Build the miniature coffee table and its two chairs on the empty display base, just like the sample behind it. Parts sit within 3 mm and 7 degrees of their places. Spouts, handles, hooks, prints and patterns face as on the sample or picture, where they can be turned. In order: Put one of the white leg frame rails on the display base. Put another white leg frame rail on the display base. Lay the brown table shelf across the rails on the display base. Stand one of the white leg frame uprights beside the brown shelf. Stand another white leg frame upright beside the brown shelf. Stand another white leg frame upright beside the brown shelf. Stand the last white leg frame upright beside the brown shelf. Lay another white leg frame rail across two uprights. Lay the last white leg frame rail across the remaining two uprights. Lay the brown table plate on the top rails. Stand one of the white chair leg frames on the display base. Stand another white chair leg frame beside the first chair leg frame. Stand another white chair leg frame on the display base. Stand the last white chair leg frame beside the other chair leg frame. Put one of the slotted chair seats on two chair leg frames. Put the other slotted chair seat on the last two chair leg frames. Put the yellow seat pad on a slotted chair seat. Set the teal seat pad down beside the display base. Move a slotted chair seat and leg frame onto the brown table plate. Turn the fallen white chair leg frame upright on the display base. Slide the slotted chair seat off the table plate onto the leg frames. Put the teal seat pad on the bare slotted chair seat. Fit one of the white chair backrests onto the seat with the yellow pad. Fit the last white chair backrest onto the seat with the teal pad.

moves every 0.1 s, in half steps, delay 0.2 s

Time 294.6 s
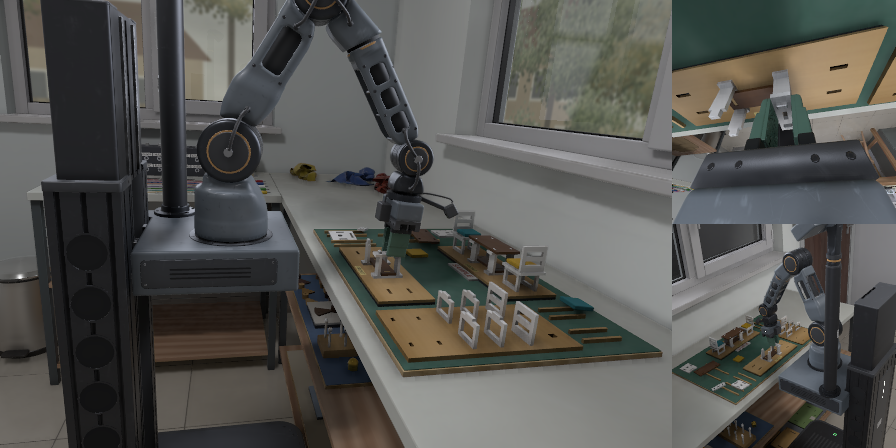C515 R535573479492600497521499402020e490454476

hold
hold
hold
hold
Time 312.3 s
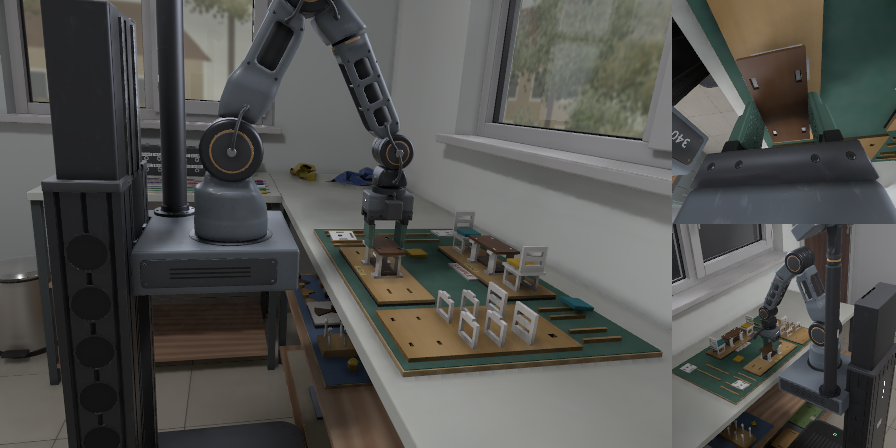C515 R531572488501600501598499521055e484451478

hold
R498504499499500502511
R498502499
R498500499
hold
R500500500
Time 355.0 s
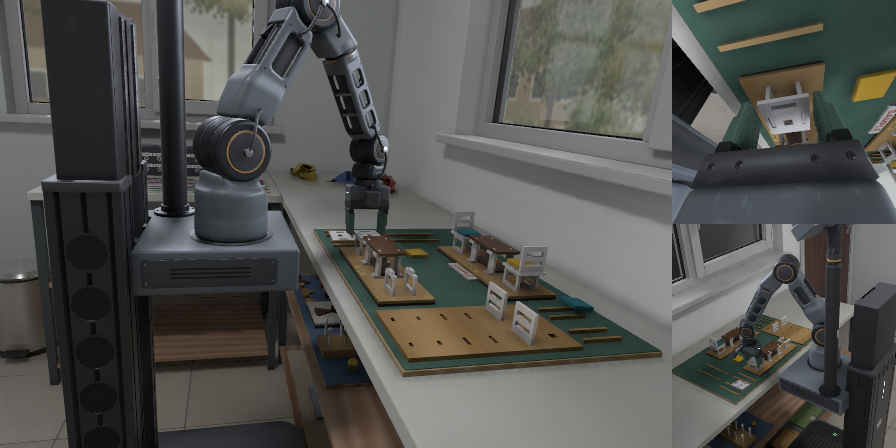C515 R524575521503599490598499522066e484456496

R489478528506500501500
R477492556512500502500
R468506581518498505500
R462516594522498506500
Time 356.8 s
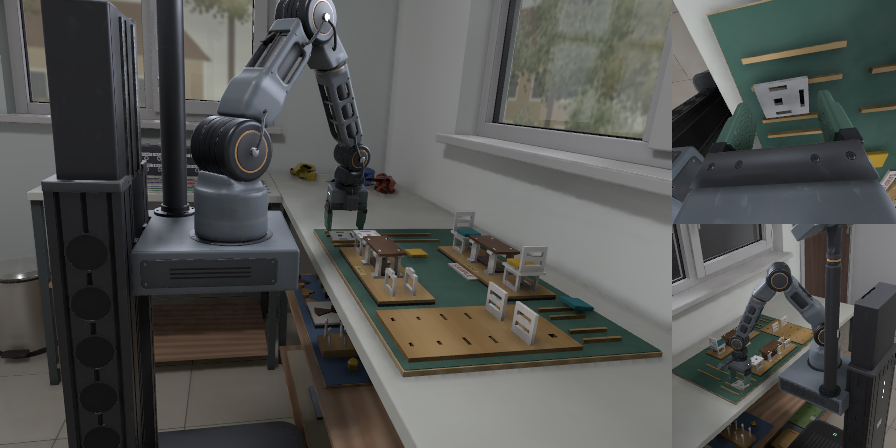C515 R512580551497599516597499523079e483460507

R500506500
R500516500
R500524500500502500500
R500524500
R500520500500500500460
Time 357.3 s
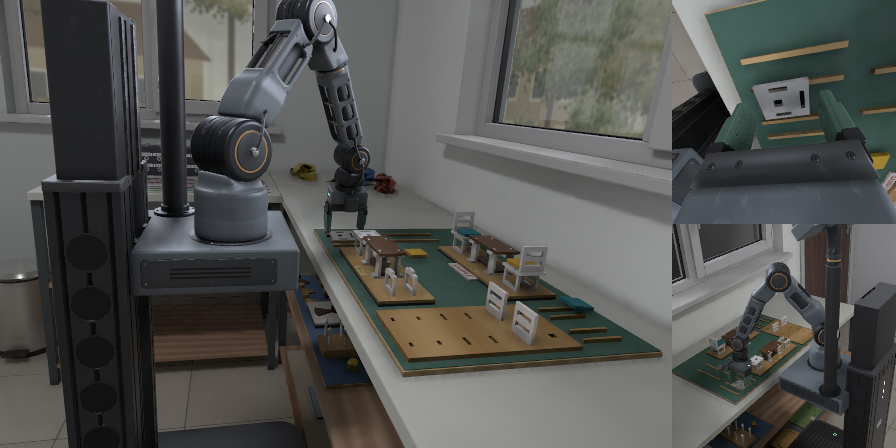C515 R512582551497599516597499523079e484461508

R500514500500500500460
R501508498500500500460
R501504498500500500460
R500500500500500500460
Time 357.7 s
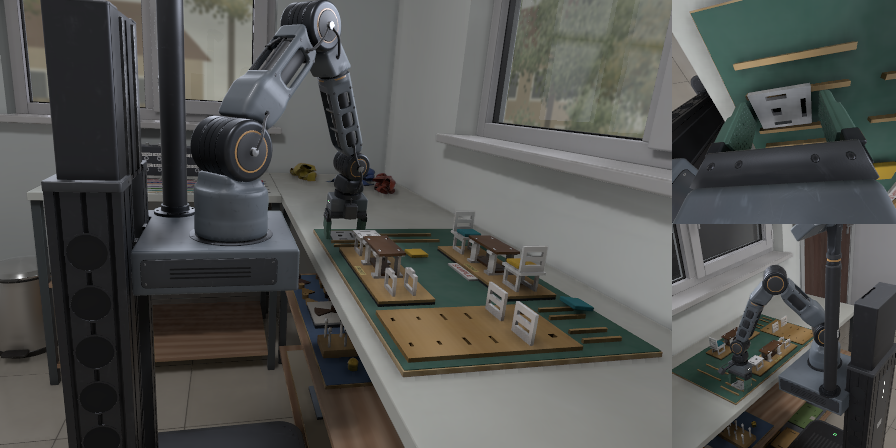C515 R512586551497599516597499523075e486464511

R498500499500500500490
R498500499500500500490
R500500500500500500490
hold
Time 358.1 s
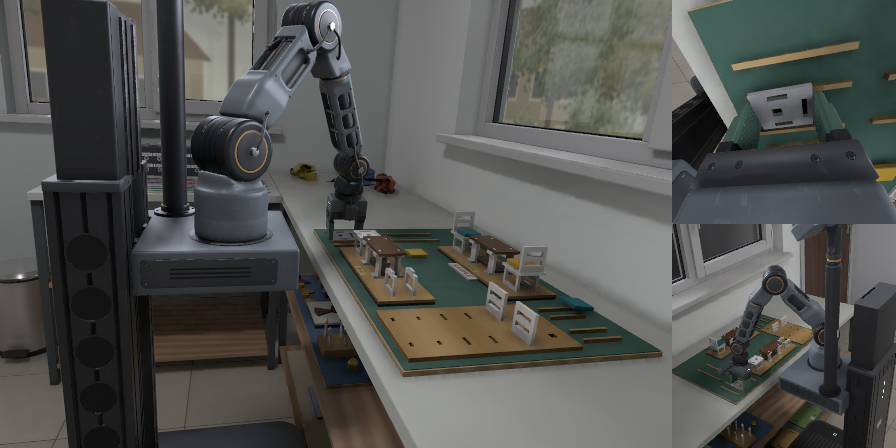C515 R512586551497599516597499523064e486464511

hold
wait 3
R501484498500502500500
R502466492500504500500
R505448475499516502500
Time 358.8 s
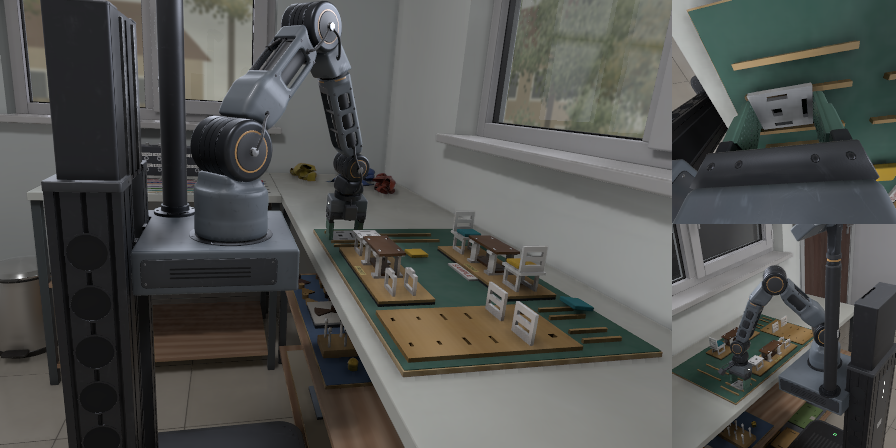C515 R512586551497599516597499523064e486464511

R511442460496528502500
R515446446495534504500
R517458438494536506500
R520468433494536506500
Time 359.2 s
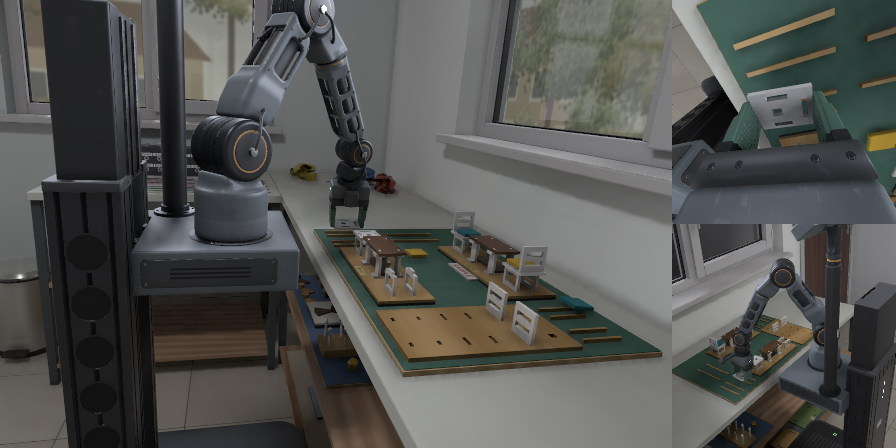C515 R513575545498599515600501508064e482458503

R519474430494536503500
R520478429494536503500
R521482427495536504500
R519486426495536504500
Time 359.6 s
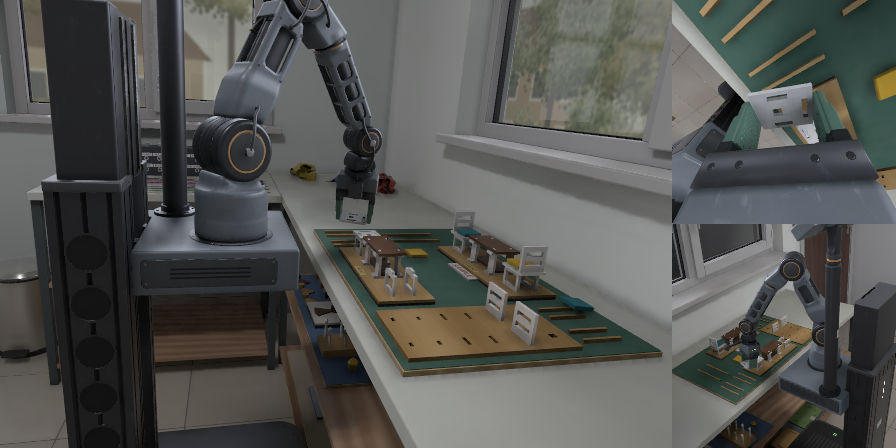C515 R517568530498599512598504482064e479452493

R519488426495536501500
R520490424495536501500
R522492425495538501500
R522494425494536503500
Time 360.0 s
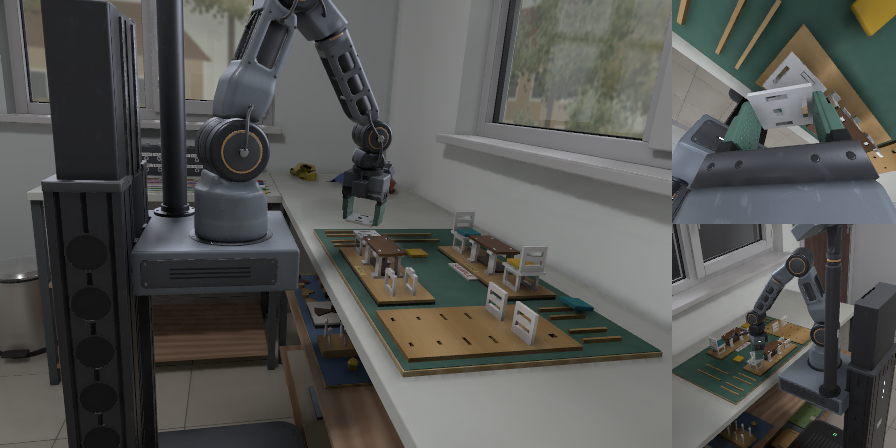C515 R521565515499600510590505456064e476450485

R522496425495536501500
R522498425495536501500
R520500424495536501500
R522502425495536501500
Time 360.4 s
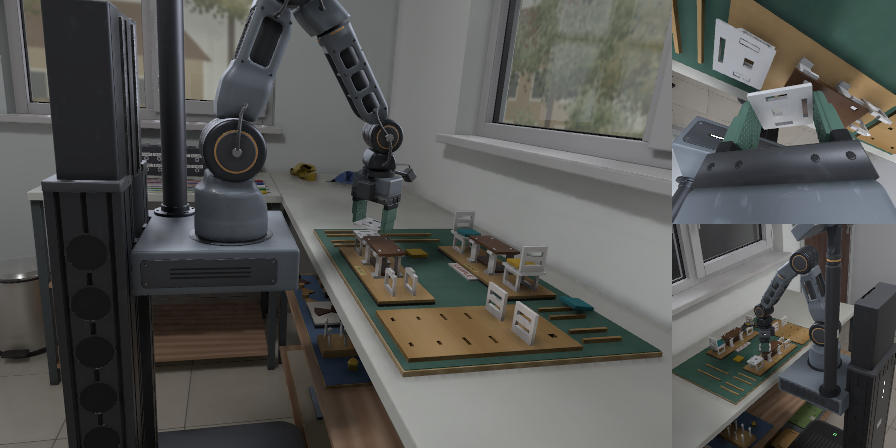C515 R526564498499600507574505433064e476449479

R522502425496538500500
R522504425496538500500
R522506425496536500500
R523510423495536501500
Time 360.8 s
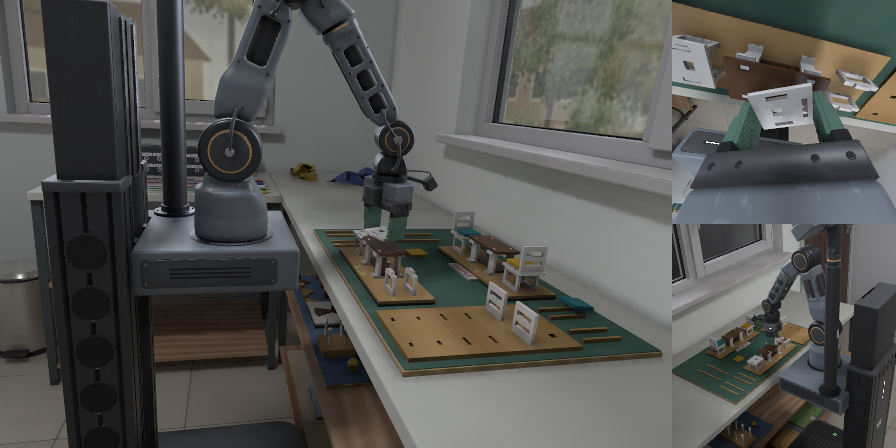C515 R530564482500600504553504415064e477449475

R522512425495536501500
R523516428496530500500
R521522436497524498500
R513526457497514498500
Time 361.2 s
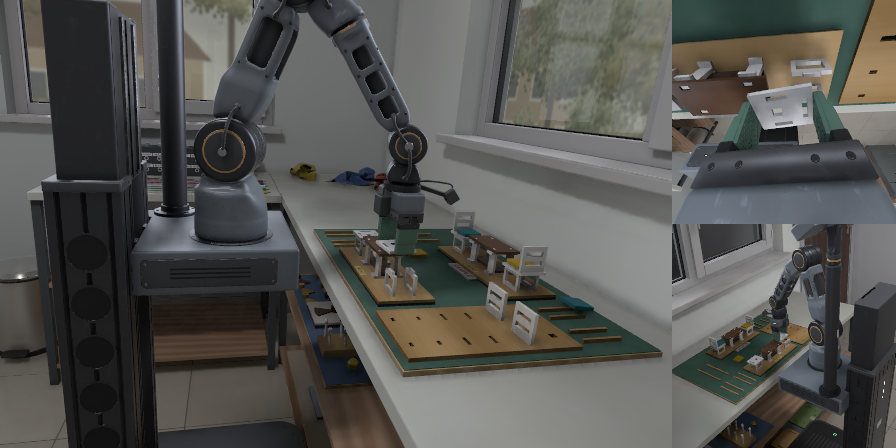C515 R534566466499600501529501404064e481450470

R505526482
R502518497
R500506500500500500500
R500500500
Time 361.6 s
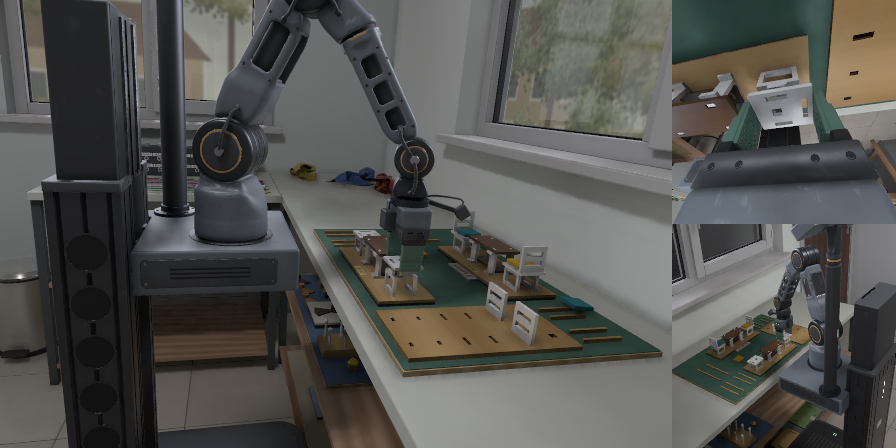C515 R537571459500600499521499402064e487453467

hold
R502502501
R500508500
R500512500
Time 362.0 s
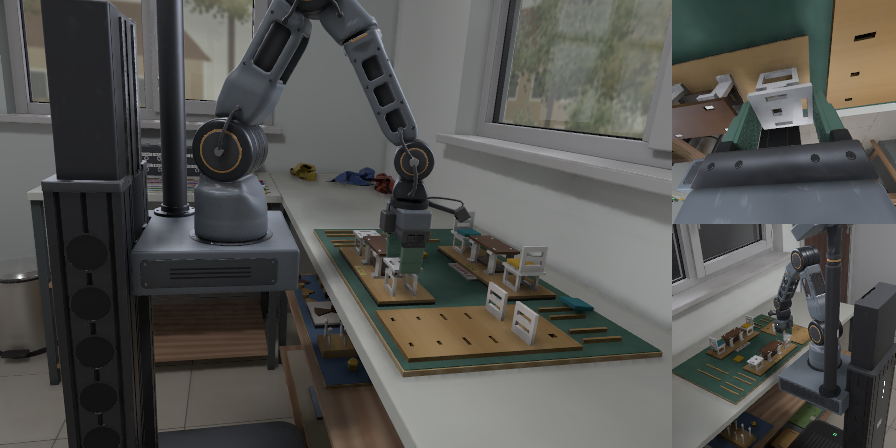C515 R537572459500600500521500402064e488453466

R500512500
R499510502
R497510501
R497512501
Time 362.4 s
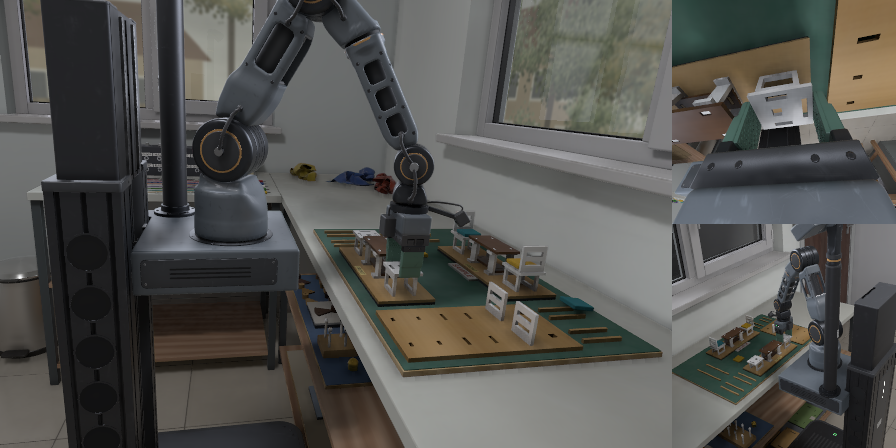C515 R537574459500600500521500402064e490454466

R498512499
hold
hold
R500504500500500500511
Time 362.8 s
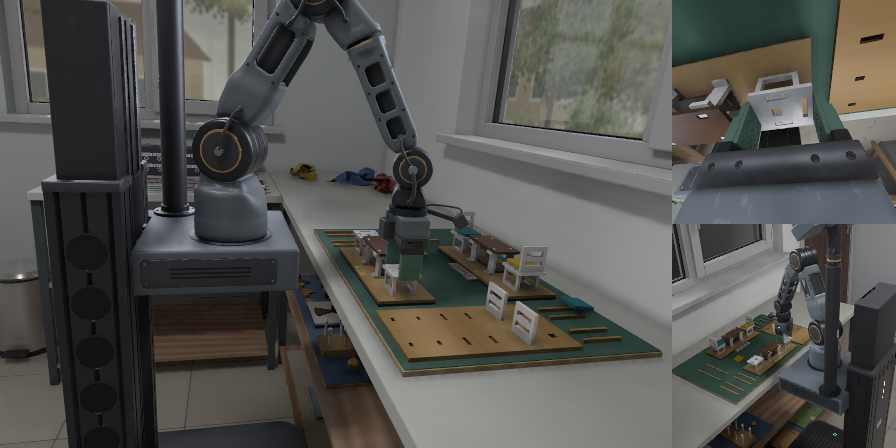C515 R536575459500600499521499402064e491455466

R502500501
hold
hold
hold
R500482500
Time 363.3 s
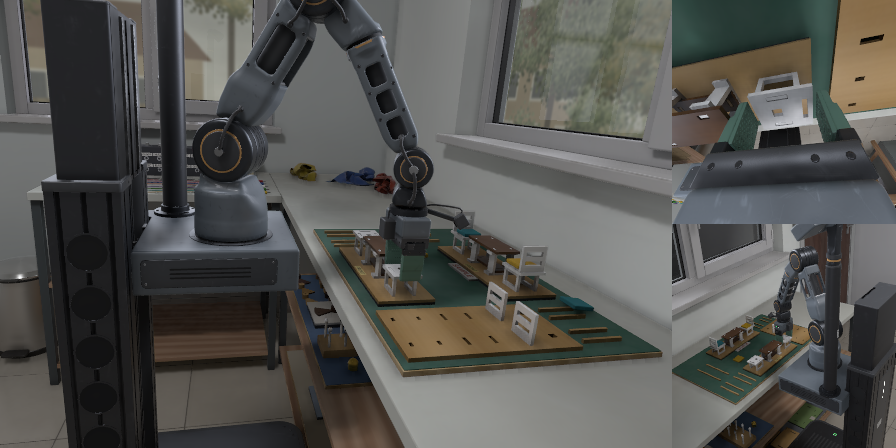C515 R537575459500600499521499402075e491455466

R501466503500500500483
R504462516
R511470536
R521482567
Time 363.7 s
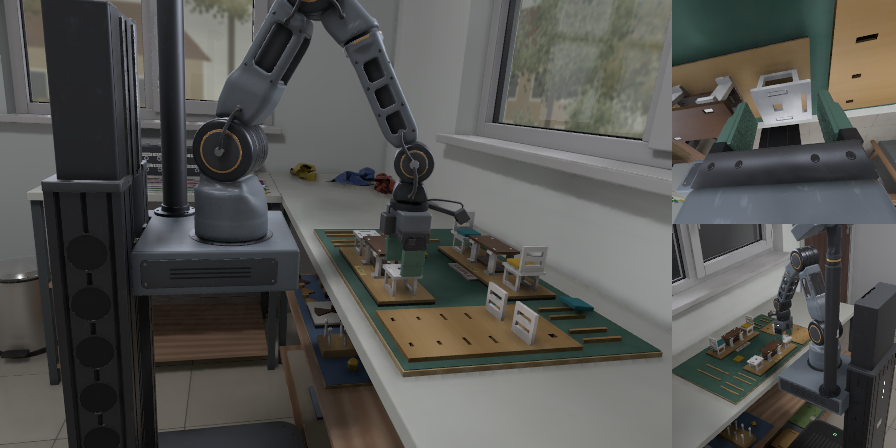C515 R537572459500600499521499402075e488453467

R529490595500498500500
R531500607
R531504610501498498500
R532510608501498498500
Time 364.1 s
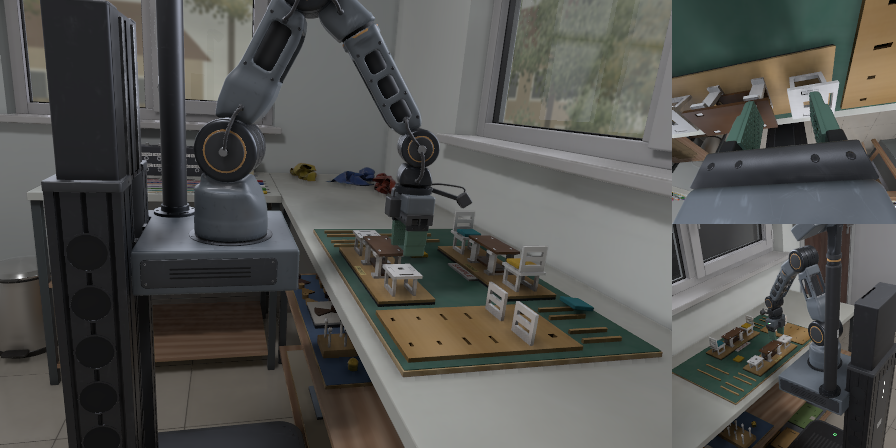C515 R541567472500600499521499402058e487452472

R534512609
R534518609501498498500
R532524608
R531534603501498498500
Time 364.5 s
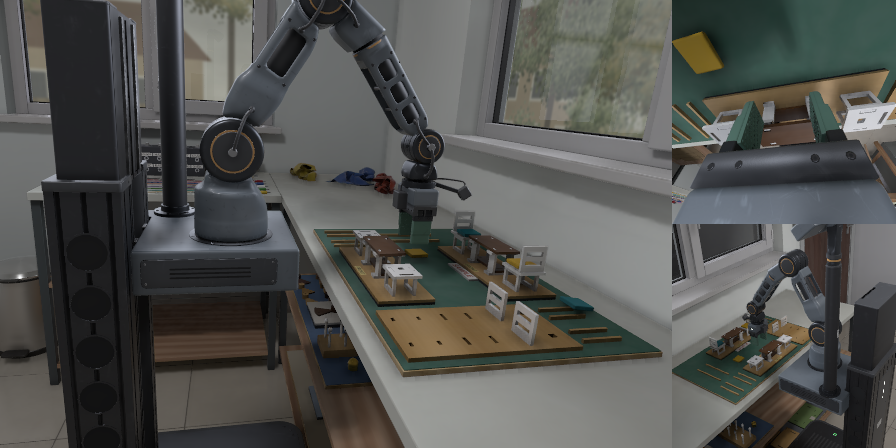C515 R548569495501600499522499403058e492456482

R527544594
R519546564
R511540534
R505524512
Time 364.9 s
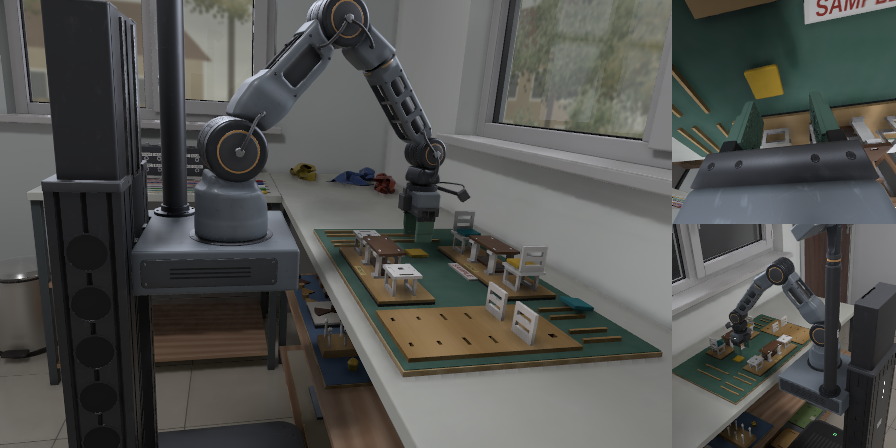C515 R555576519502600499524498403058e502466495

hold
hold
hold
R499510497500498500500
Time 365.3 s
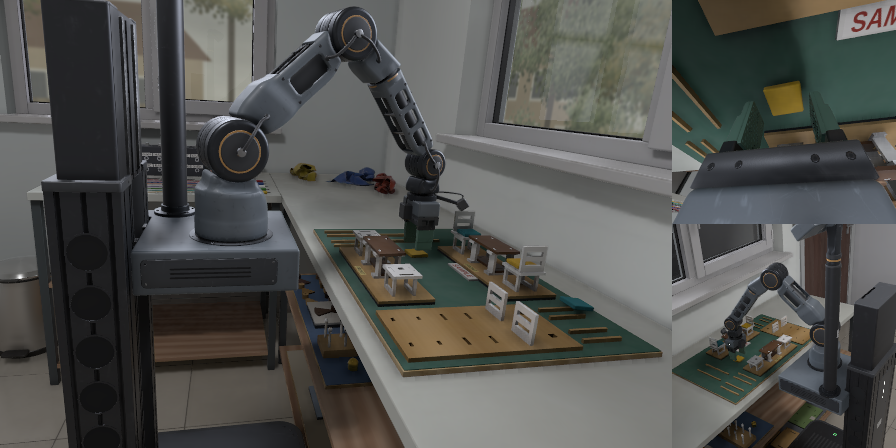C515 R555581522502600499524499403058e503468497

R499518497501496503500
R499522497
R500520500502500501482
R500516500
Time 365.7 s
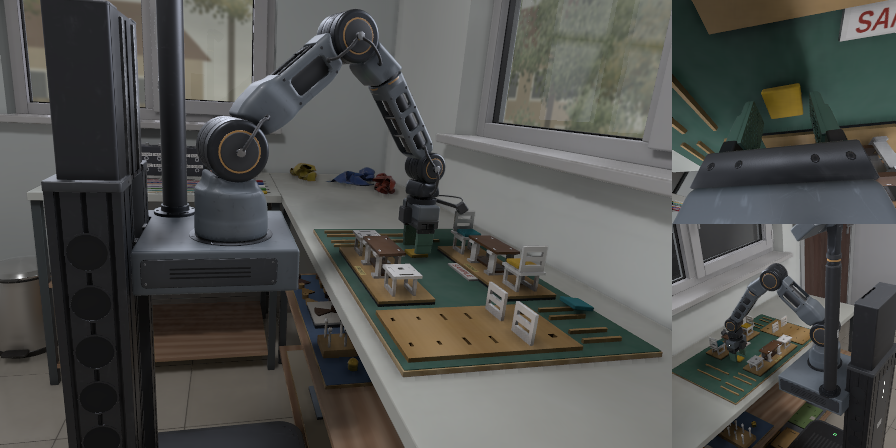C515 R555583521501600500525499403058e504469497

R500510500
hold
hold
hold
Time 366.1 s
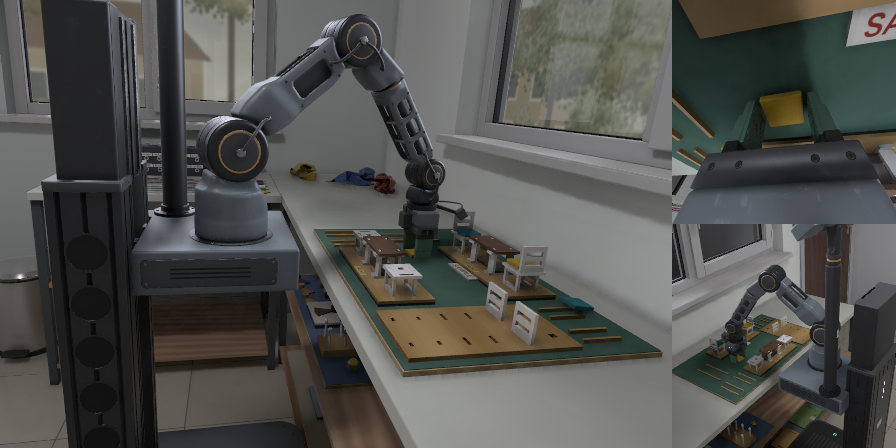C515 R555586521501600500525500403050e506471497

hold
R501486498
R499468495500500500495
R492450477
R486440455
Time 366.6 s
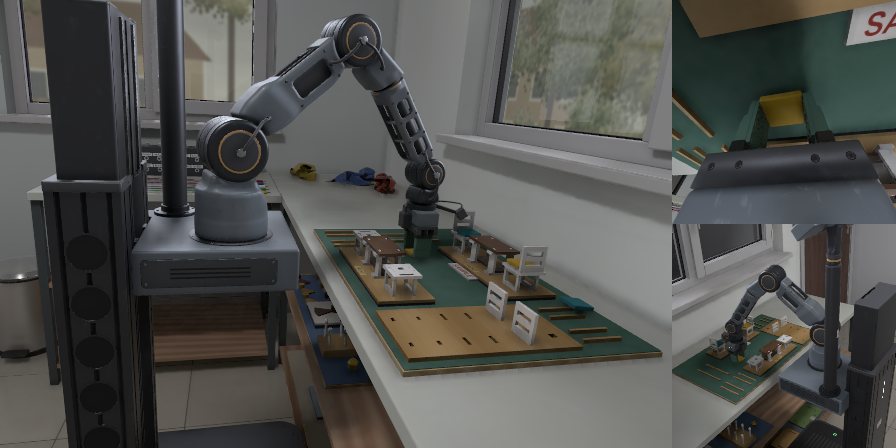C515 R555585521501600500525500403044e506471497

R480444434500502500500
R475454419
R471466410
R471474405499502502500
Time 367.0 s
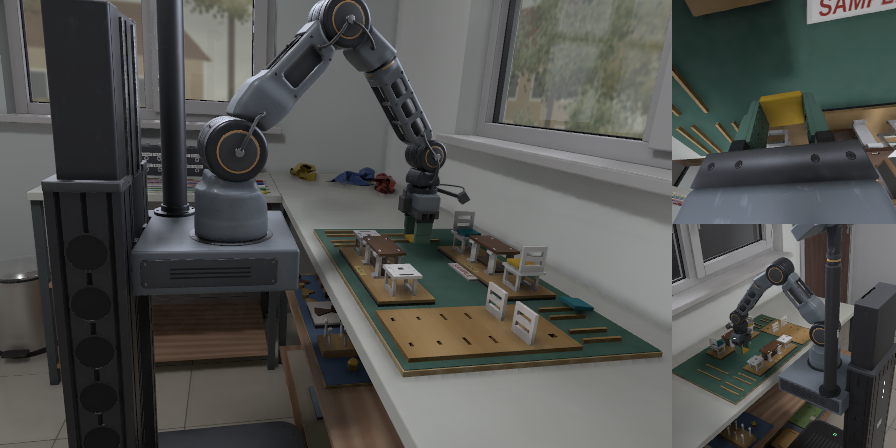C515 R553574513501600501525500403044e499462490

R470480404
R470484404497502501500
R471488402
R471490402500502500500
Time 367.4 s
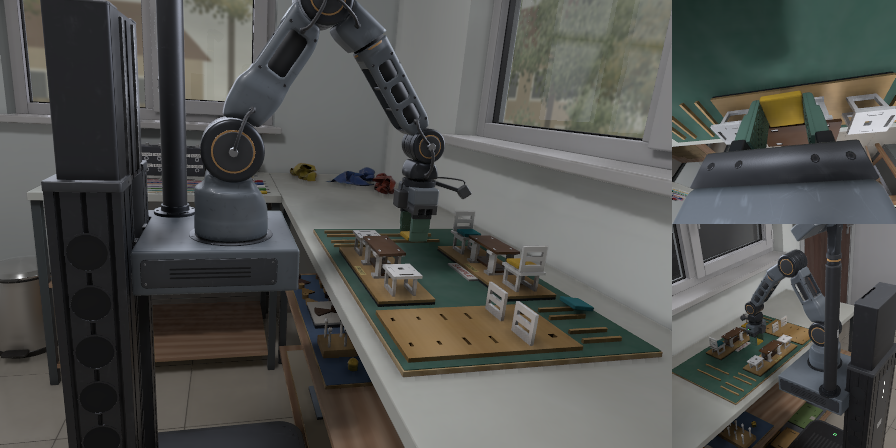C515 R546568493501600501523501403044e491455480

R471494402500502500500
R473496406
R478504425497502501500
R483512449
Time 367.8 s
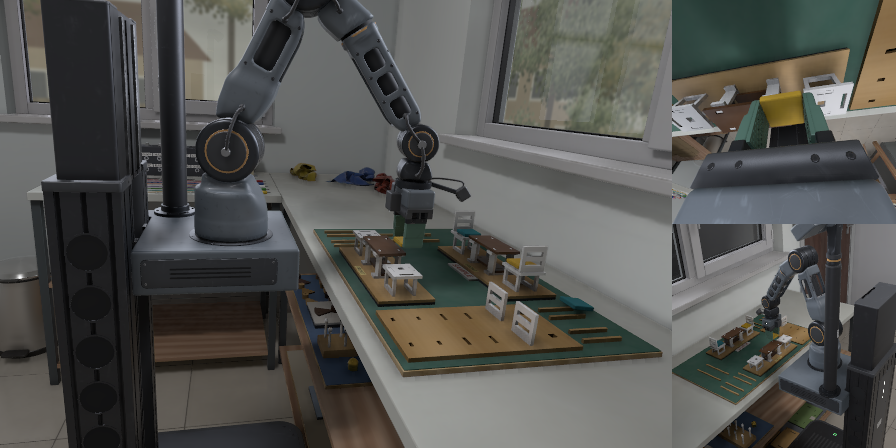C515 R540565472501600501522500402044e484451472

R493524473
R499528490
R500520500
hold
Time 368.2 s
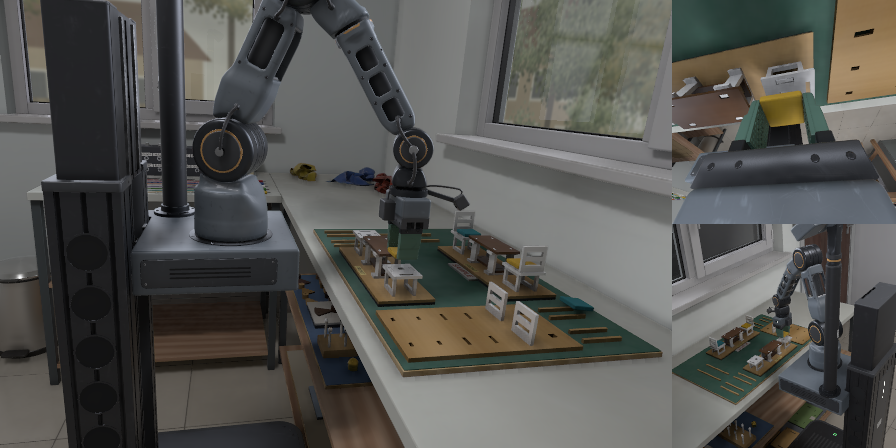C515 R536568461501600500521499402044e484451468

hold
hold
R500508500
R500514500
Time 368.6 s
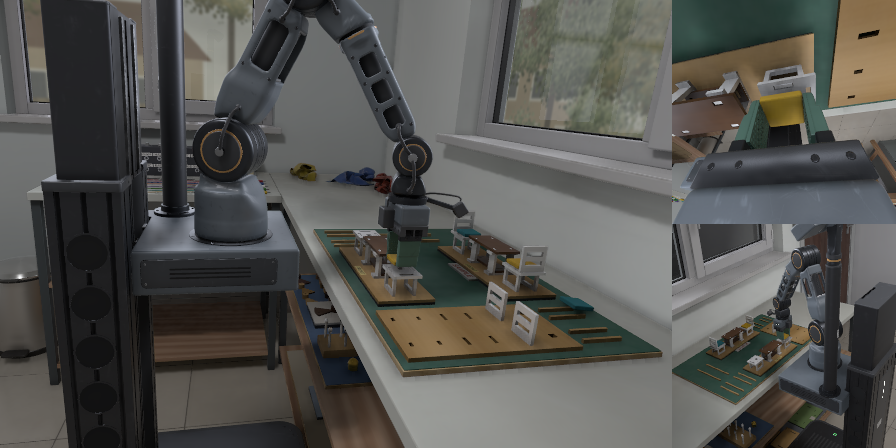C515 R536570461501600499521499402044e486452467

R500514500
R500510500
R500510500
R500512500
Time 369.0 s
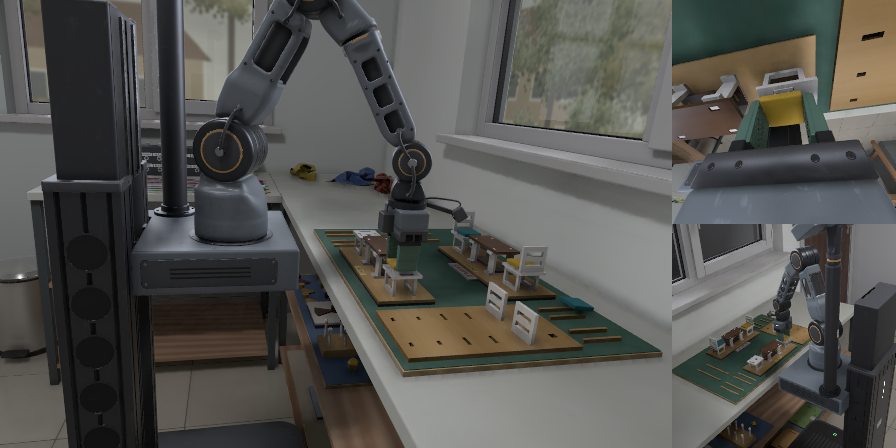C515 R536573461501600499521499402044e488453467

R500512500
R498514499
hold
hold
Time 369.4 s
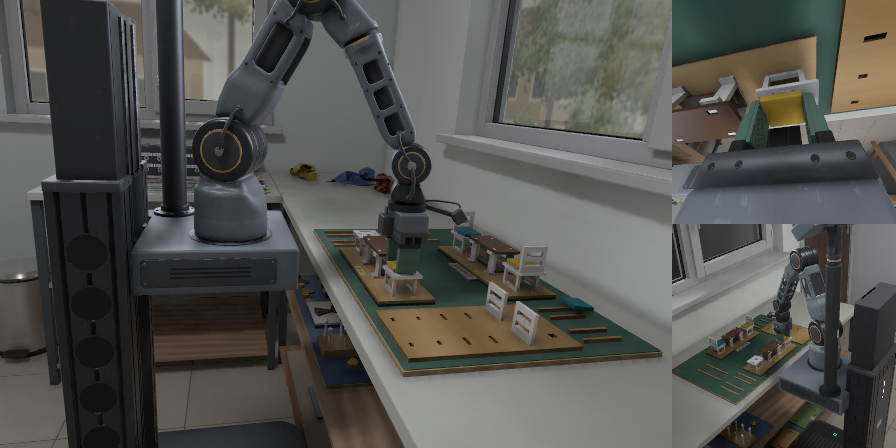C515 R536574461501600499521499402044e489454467

hold
R500506500501500503510
R500500500
R500498500
hold
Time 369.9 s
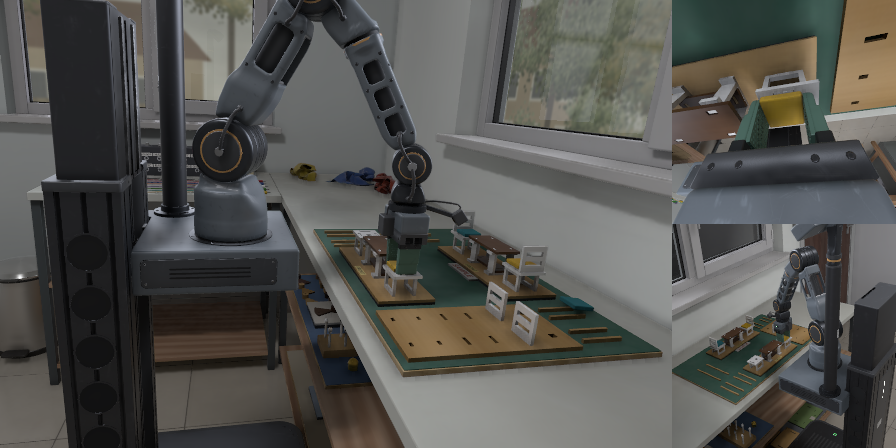C515 R536574461500600500521500402044e489454467

hold
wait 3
R500484500
R504468500500500500504
R519454499499500497500
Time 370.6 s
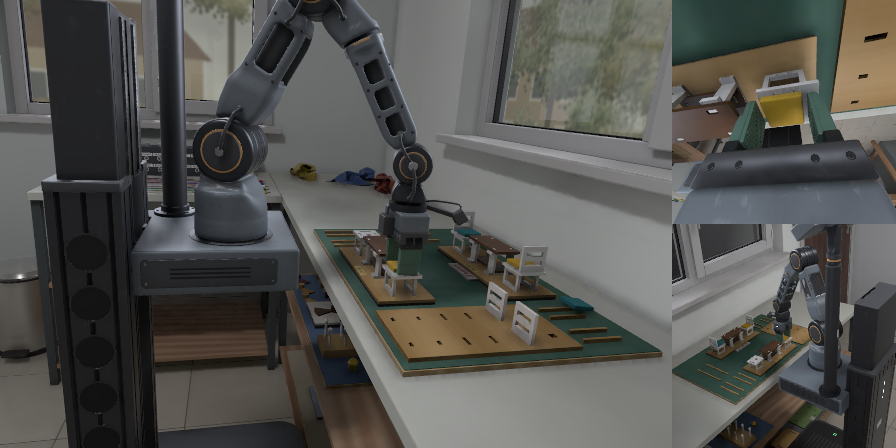C515 R536574461500600500521500402054e489454467

R540450498500500496500
R570454499502500492500
R592464497503500490500
R603474497501500489500
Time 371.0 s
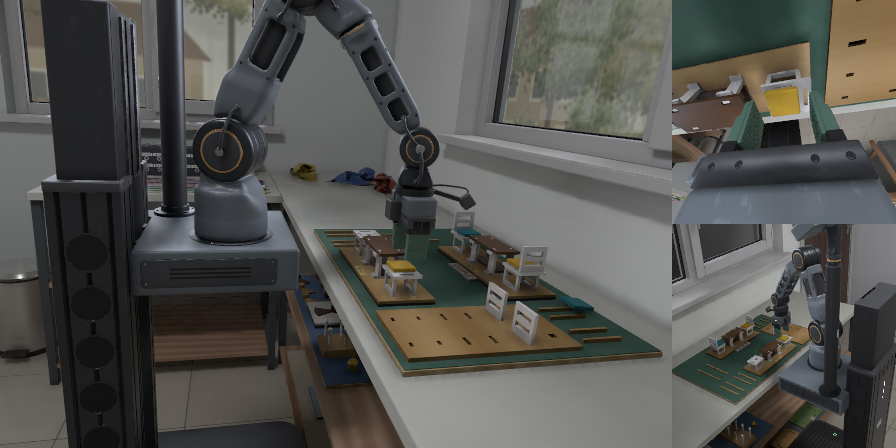C515 R540565460502600500521499402058e484451468

R608480497501502489500
R608486497502502488500
R608490497502500488500
R608492497502500488500
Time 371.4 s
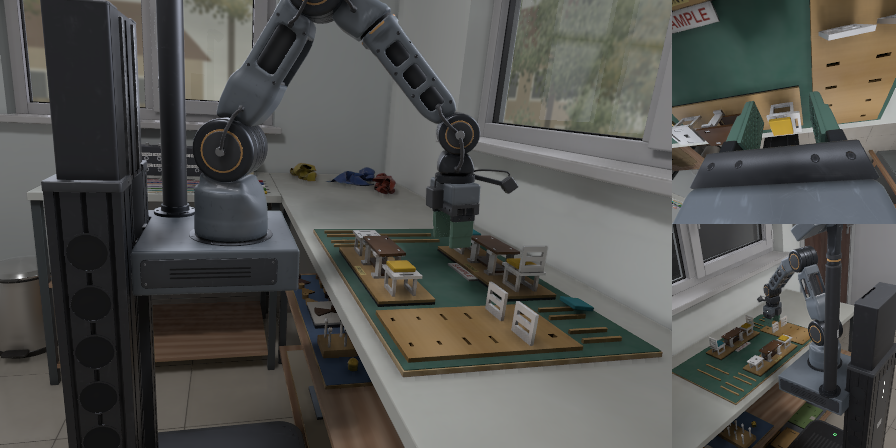C515 R561558460509600501521499402058e492455467

R608494497502500488500
R608498497502500488500
R608500497502500488500
R609502495502502488500
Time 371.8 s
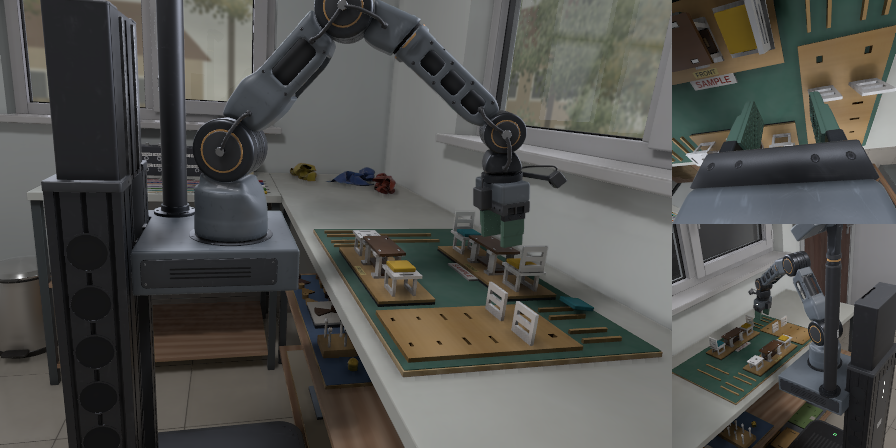C515 R584556459517598503520500402058e504464466

R609502495502502488500
R605506498501500489500
R598508498501500489500
R582510498501500491500
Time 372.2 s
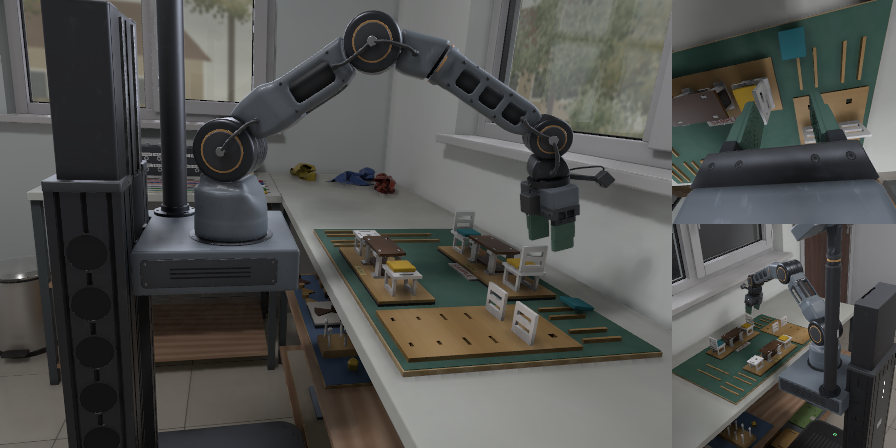C515 R607556458525597505520500402058e516477465

R564514497501500494500
R540532498500500496500
R519552499
R507574500
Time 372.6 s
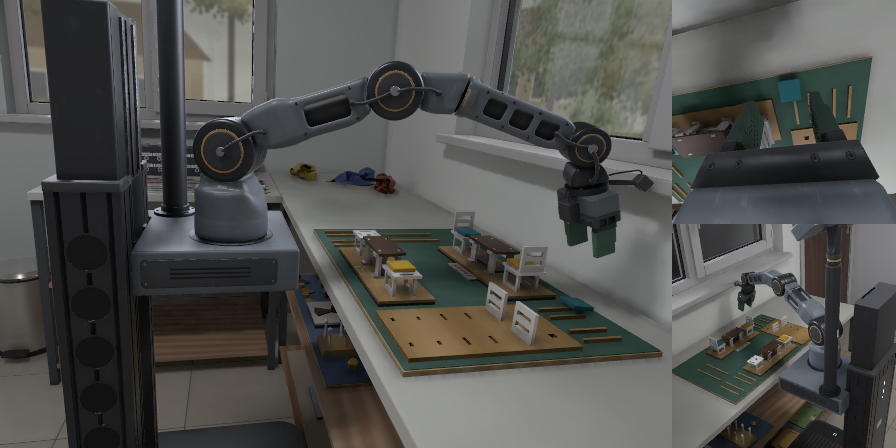C515 R624558458530595506520500402058e527496464

R502586501
R500574500
R500548500
R500522500
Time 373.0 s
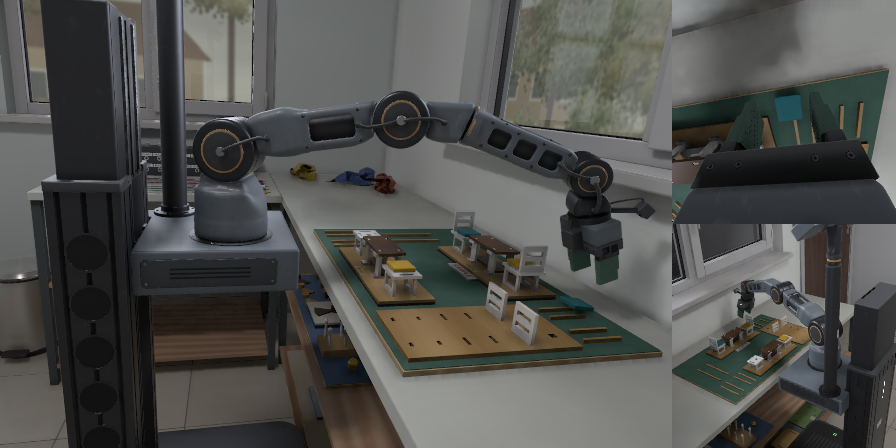C515 R627575458531595505520499402058e530508464

hold
R500500500
hold
R500502500
